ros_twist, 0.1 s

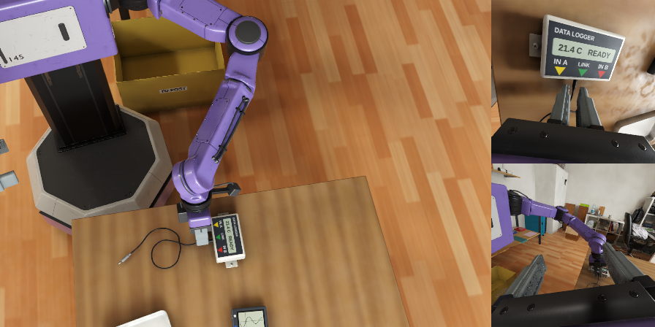R 441 -106 334, -13 99 -7, 93 15 34, 94. L 597 231 33, 30 -5 -95, 94 -15 31, 16. Camera 1076 144 1374, -42 17 -89, 32 95 2

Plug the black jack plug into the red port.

right_twist: {linear: {x: 0.000, y: 0.000, z: 0.000}, angular: {x: 0.00, y: 0.00, z: 0.00}}
right_gripper: {position: 0.094}
left_twist: {linear: {x: 0.011, y: 0.011, z: -0.033}, angular: {x: 0.00, y: 0.00, z: 0.00}}
left_gripper: {position: 0.014}
